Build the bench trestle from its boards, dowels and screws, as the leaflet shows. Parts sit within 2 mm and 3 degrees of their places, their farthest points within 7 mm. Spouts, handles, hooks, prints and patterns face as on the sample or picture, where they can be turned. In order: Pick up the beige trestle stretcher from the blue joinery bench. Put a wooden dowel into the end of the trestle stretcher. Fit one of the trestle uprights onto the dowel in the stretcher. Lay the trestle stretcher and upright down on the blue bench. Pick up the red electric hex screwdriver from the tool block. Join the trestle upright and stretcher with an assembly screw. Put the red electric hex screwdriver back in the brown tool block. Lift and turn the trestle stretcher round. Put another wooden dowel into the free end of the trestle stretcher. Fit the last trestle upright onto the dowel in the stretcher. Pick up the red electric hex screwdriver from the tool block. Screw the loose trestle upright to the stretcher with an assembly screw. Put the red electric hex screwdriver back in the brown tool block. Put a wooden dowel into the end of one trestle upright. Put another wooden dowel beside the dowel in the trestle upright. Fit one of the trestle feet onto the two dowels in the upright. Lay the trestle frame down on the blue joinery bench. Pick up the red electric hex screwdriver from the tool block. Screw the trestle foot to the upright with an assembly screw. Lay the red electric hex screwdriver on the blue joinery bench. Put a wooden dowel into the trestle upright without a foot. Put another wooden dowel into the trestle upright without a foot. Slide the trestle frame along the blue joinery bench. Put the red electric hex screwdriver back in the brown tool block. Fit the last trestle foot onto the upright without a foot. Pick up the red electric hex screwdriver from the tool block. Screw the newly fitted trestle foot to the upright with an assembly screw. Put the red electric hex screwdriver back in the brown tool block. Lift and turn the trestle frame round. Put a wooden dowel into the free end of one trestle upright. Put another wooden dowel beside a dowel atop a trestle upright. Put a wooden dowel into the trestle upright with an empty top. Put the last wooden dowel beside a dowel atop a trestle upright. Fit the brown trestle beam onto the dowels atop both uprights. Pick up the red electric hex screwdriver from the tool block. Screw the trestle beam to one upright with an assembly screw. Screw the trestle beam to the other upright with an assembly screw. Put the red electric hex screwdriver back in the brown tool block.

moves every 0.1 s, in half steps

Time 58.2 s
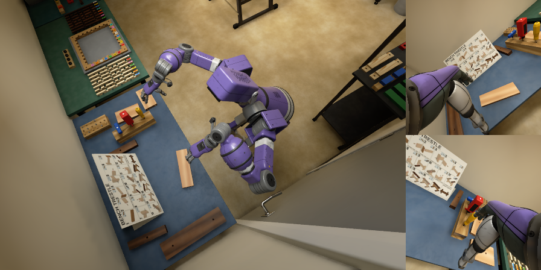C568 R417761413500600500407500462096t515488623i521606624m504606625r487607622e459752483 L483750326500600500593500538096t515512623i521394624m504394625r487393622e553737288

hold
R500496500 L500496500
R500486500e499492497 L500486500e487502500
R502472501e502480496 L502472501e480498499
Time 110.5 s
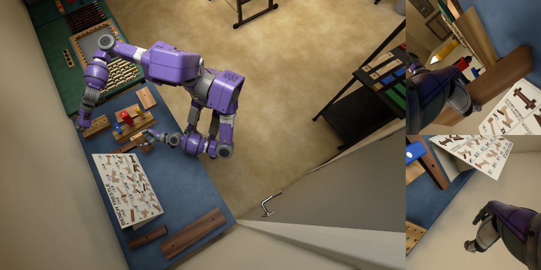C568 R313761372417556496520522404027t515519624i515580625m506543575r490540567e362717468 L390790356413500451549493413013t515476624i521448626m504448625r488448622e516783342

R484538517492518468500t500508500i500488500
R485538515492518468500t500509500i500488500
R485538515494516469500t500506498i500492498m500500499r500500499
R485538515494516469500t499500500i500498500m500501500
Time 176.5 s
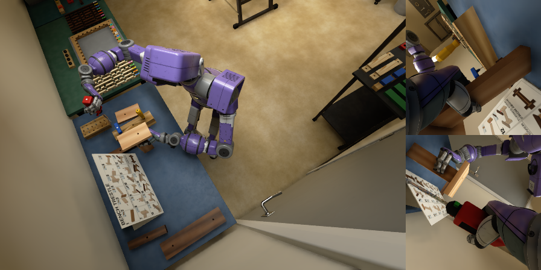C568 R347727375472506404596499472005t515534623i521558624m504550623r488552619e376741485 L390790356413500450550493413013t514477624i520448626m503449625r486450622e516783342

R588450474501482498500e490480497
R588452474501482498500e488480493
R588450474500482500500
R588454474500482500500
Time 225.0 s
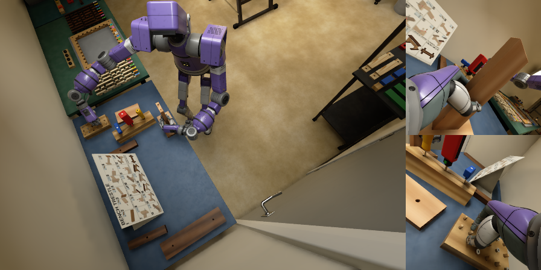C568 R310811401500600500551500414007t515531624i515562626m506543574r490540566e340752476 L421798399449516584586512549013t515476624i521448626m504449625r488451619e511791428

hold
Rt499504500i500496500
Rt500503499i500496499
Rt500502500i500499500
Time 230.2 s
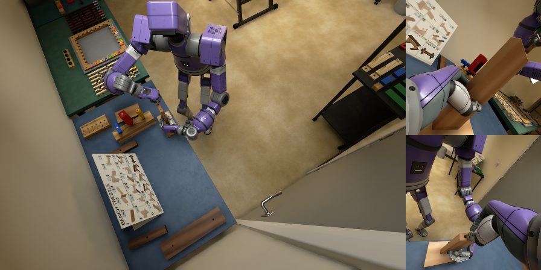C568 R422752401500600500600500501000t516537624i516556625m507545564r490542557e355748437 L421798399449516584586513549013t515477624i521448626m505449625r489451619e511791428

R503518499
R500516500
R500514500
R500510500
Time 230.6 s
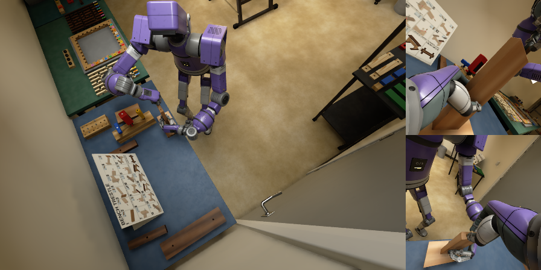C568 R422755401501600500600499501000t516538624i516556625m507545564r490542557e355750438 L421798399449516585586513549013t515477624i521448626m504449625r489451619e511791428

R500506500 Lr500507496
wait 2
Rt500504499i501496499
Rt500501500i500499500
Rt500499500i500501500
Rt500499500
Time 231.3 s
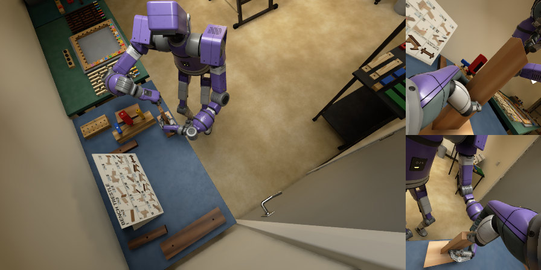C568 R422755401500600500600500501000t516536624i516557625m507545564r490542557e355750439 L421798399449516585586512549013t515477624i521448626m504449625r488451619e511791428

Rt500498500i499502500
Rt500498500i499503500
Rt500498500
Rt500498500i500503500m500499503r500499503
Rt500498500m500499505r500499505
Rt500498500i500502500m500501504r500499505
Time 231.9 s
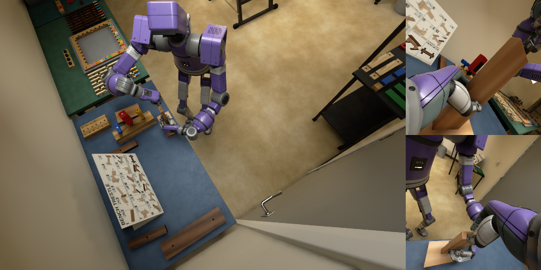C568 R422756401500600500600500501004t515533624i516561625m507544567r490541560e355750439 L421798399449516584586512549013t515477624i521448626m504449625r488451619e511791428

Rm500500505r500499505
Rm500499505r500499504
R500498500
R503484499m499500502
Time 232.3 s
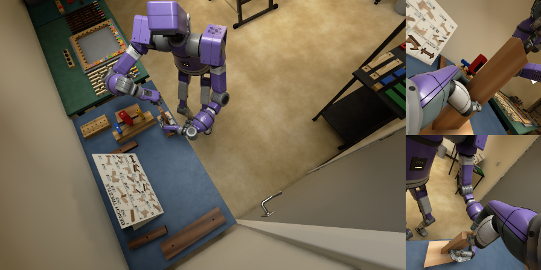C568 R422755401500600500600500501006t515532624i516562625m507543573r490540565e355750439 L421798399449516585586512549013t515477624i521448626m504449625r488451619e511791428

R507472499r500500501
R516476500m500500501
R521492500
R515506501
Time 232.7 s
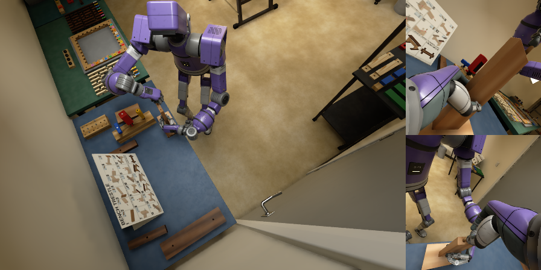C568 R425751401500600500600500501006t515532624i516562625m506543574r490540566e357748435 L421798399449516585586512549013t515476624i521448626m504449625r488451619e511791428

R504514500
R500518500
R500522500
R500526500t500499501
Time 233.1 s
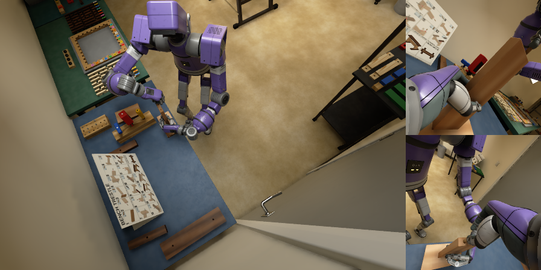C568 R426753401500600500600500501005t515532624i516562625m507543574r490540566e357749436 L421798399449516584586512549013t515476624i521448626m504449625r488451619e511791428

R500530500
R501534498t500498501
R501536498
Rt500497502
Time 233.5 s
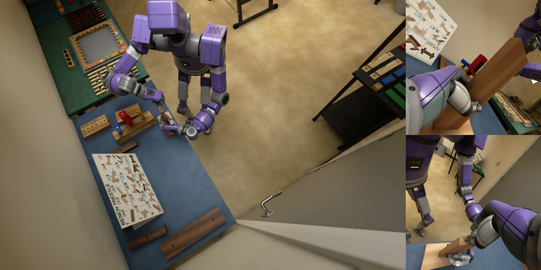C568 R426755402500600499600500500005t515533623i516562625m507543574r490540566e357750437 L421798399449516584586512550013t515476624i521448626m504449625r488451619e511791428

R501530498
Lm500509495r501508495
Rt500496502
R501528498
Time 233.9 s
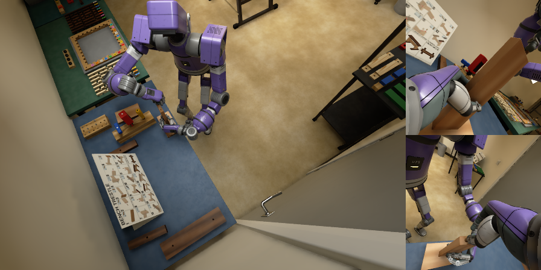C568 R426755402499600499600501500005t515533624i516562625m507543574r490540566e357750437 L421798399449516584586513550013t515476624i521448626m503449625r488451619e511791428

R501516498
R501502498t500495502 Lm502510495
R501486498
R498470499
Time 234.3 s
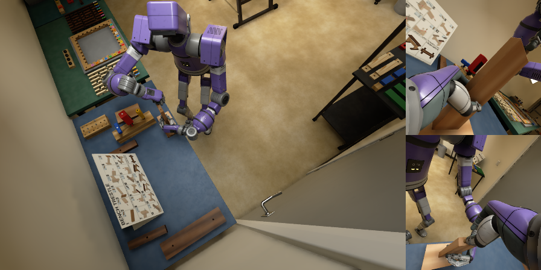C568 R426754401500600500600500501008t515529626i516562625m507543574r490540566e357749436 L421798399449516585586512549013t515477624i521448626m505449625r488451618e511791428

R498464499t500500499 Lm499508496
R500472500t500502499
R500484500t500503499
R500494500 Lm501510495
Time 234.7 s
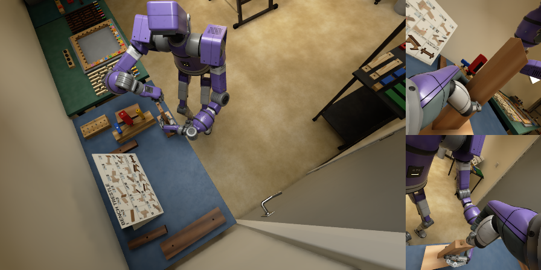C568 R426748401500600500600500501007t515531625i516562625m507543574r490540566e357746434 L421798399449516585586512549013t515476624i521448626m504449625r488451618e511791428

hold
hold
Ri500501500 Lm500509496
Rt500495501i499507502m499500504r500500501
Rt500482502i499521502m499505522r500499513
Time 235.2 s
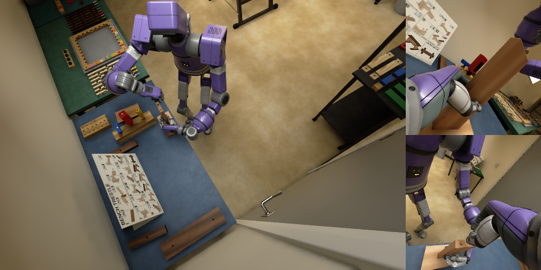C568 R426748401500600500600500501011t515529625i515566627m506543577r490540567e357746433 L421798399449516585586512549013t515477624i521448626m504449626r488451618e511791428

Rt500468501i501533501m497528544r499507537
Rt500463498i505534498m496552544r497544553
Rt500473496i506523496m498552527r498561541
Rm501537507r499552517 Lm500509495
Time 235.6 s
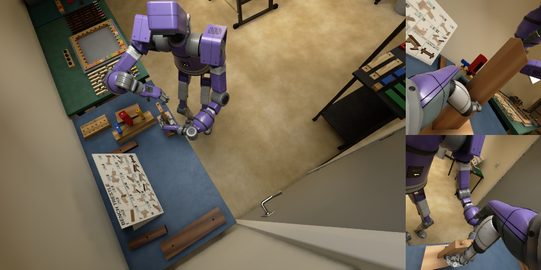C568 R426748401500600500600500501092t515491624i520601626m503594626r488587623e357746433 L421798399449516585586512549013t515477624i521448626m504449626r488451618e511791428

Rm502518500r500528501
Rr500513498
Lm502510494
hold
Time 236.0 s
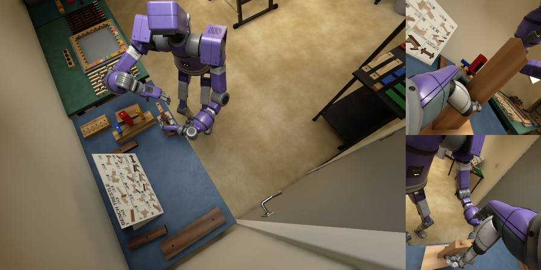C568 R426748401500600500600500501096t515488623i521601626m504606625r488606622e357746434 L421798399449516585586512549013t515477624i521448626m505449625r488451618e511791428

hold
Lm499508496
hold
hold
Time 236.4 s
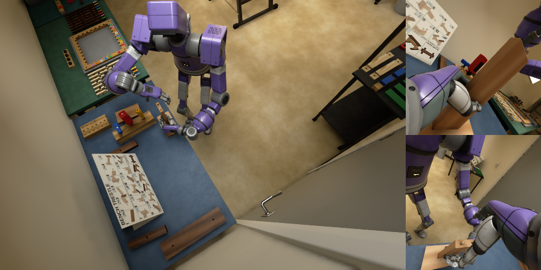C568 R426748401500600500600500501096t515488623i521601626m504606625r488606621e357746434 L421798399449516585586512549013t515476624i521448626m504449625r488451618e511791428

Lt503447472m500509495
hold
Lm501510494r501507496
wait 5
R490496519500506500500
R476488541500514500500
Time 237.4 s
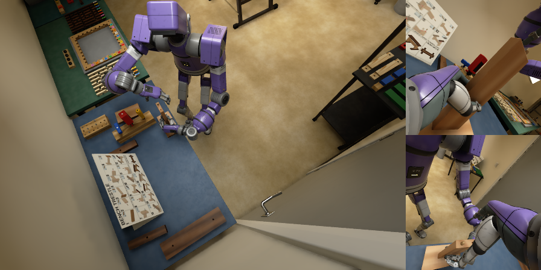C568 R425747403500600500600500499096t515488623i521601626m504606625r488606621e356746435 L421798399449516585586513549013t515477624i521448626m504449625r488451618e511791428

R456484561500520500500
R437486571500522500500e433484587
R421494571502524501500
R413502565502524501500
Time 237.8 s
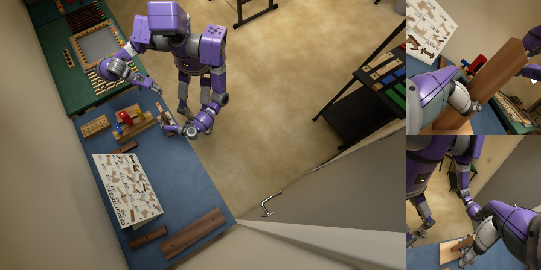C568 R415745415500600499599500485096t515488623i521601626m504606625r488606621e343743452 L421798399449516585586513549013t515477624i521448626m504449625r488451618e511791428

R413516553502524501500
R415526541503524499500
R430530526503520499500
R452528513500516500500e487438609
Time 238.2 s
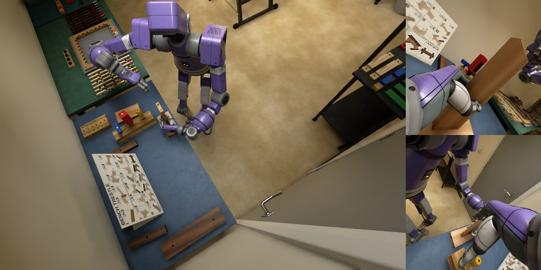C568 R396749426501600500594499466096t515488623i521602626m504606625r488606621e334736484 L421798399449516584586513550013t515477624i521448626m504449625r488451618e511791428

R466528505499512502500e496448575
R469528504501510503500e502488547
R469528504502510501500e508538527
R462534503500514500500
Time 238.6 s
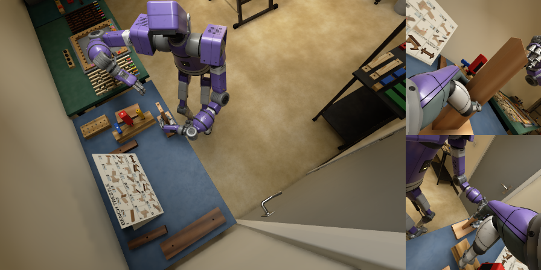C568 R389755427500600500591500459096t515488623i521602625m504606625r488606621e335733495 L421798399449516585586512549013t515477624i521448626m504449625r488451618e511791428

R447556497500522500500
R435578495502530501500
R430590495502534501500
R431596493501538503500
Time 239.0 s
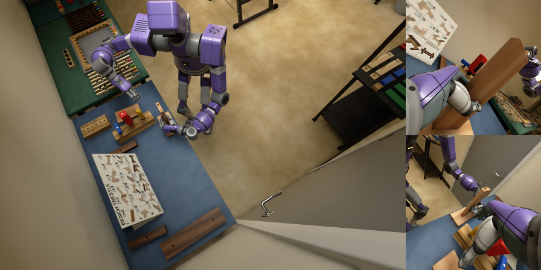C568 R378767426501600500583499444096t515488623i521602625m504606625r488606621e343753503 L421798399449516585586512549013t515477624i521448626m504449625r488451618e511791428

R436596493501538503500
R439594490499538502500
R443600488499538502500
R447600485499538502500
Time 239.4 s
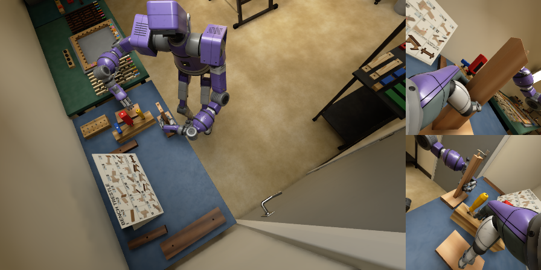C568 R363790425500600500561500421096t515488623i521602625m504606625r488606621e353764511 L421798399449516584586512549013t515477624i521448626m504449625r488451618e511791428

R457594482499534502500
R465590481499530502500 Lt502447472i496538476m501510495
R479574484499520502500
R491550491500510500500
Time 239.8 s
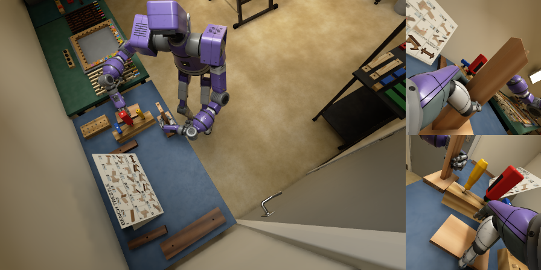C568 R355809422500600500543500410096t515488623i521602625m504606625r488606621e359771513 L421798399449516585586512549013t515477624i521448626m505449625r488451618e511791428

R498524495 Lm500509495
R501508498
hold
hold
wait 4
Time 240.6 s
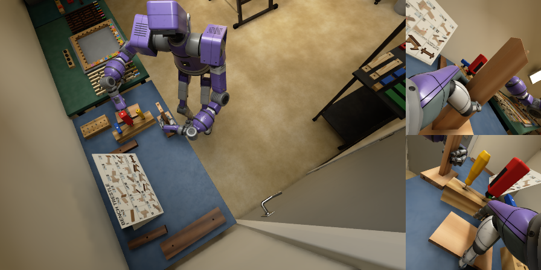C568 R355812421500600500542500409096t515488623i521602625m504606625r488606621e360772512 L421798399449516585586512549013t515476624i521448626m504449625r488451618e511791428

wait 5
R500502500
R500516500499502502500
R501530503
R501534503
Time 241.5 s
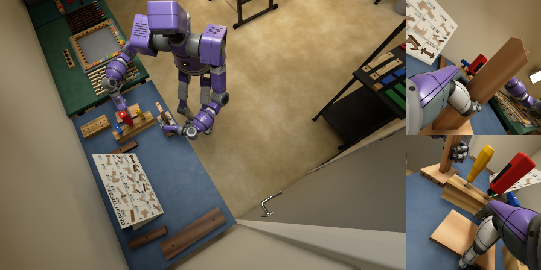C568 R355816422499600500541500409096t515488623i521602625m504606625r488606621e361773513 L421798399449516585586512549013t515476624i521448626m504449625r488451618e511791428

R499534502
R500530500
R500526500
R500514500
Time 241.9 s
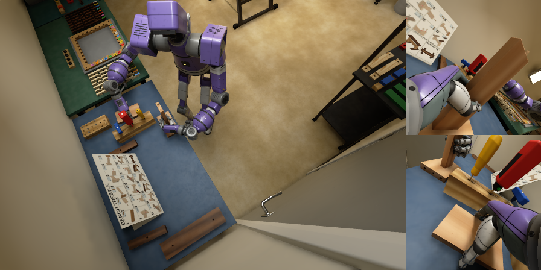C568 R355822422499600500541500409096t515488623i521603625m504606625r488606621e363774513 L421798399449516585586512549013t515476624i521448626m504449625r488451618e511791428

R500506500
Ri501504499
Rt500508501i500502499m500497500r500497500
Rt500510502i500501500m500495500r500495500
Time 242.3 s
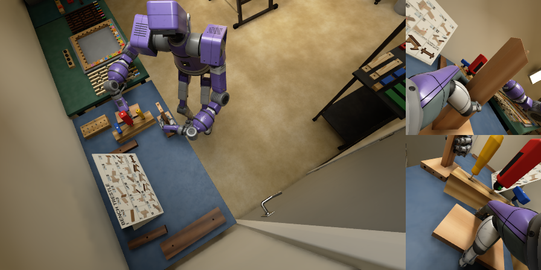C568 R355822422499600500541500409096t515492624i521605624m504605625r488605622e363775513 L421798399449516585586512549013t515476624i521448626m504449625r488451618e511791428

Rt500509501m500495500r500495500
Rt500507500m500495500r500495500
Rt501500500m500495500r500495500
Rt500501500i500498501m500499500r500495500
